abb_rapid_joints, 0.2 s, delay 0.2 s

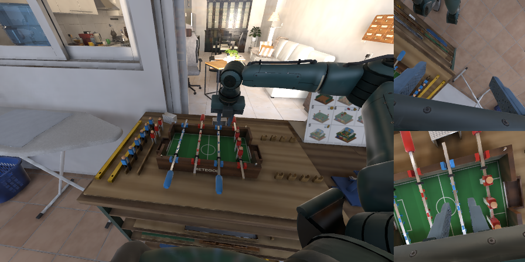R joints 113 56 -112 102 87 -80 -106, 507 -311 158, 23 -13 -96, -48 -88 0, 30. L joints 3 135 40 116 149 -97 46, 266 232 394, 0 0 -100, 0 100 0, 110. Torso joints 402. Base. Head -22 38. Camera 109 -32 482, 73 -30 -61, -37 -93 0
T_ROB_R: MoveAbsJ [112.9,55.7,-112.2,102.0,87.1,-80.2,-106.2], vmax, fine, tool0;
T_ROB_R: g_MoveTo 29.9;
T_ROB_L: MoveAbsJ [2.7,135.3,39.9,115.9,149.1,-97.3,46.3], vmax, fine, tool0;
T_ROB_L: g_MoveTo 110.0;
Set_torso [401.5];
Set_base [0.0,0.0,0.0];
Set_head [-22.0,37.9];

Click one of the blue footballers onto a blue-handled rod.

T_ROB_R: MoveAbsJ [108.6,40.4,-109.2,100.1,87.5,-80.0,-92.6], vmax, fine, tool0;
T_ROB_L: MoveAbsJ [2.7,135.3,39.8,115.9,149.0,-97.3,46.3], vmax, fine, tool0;
Set_base [0.1,0.0,0.0];
Set_head [-21.9,37.9];
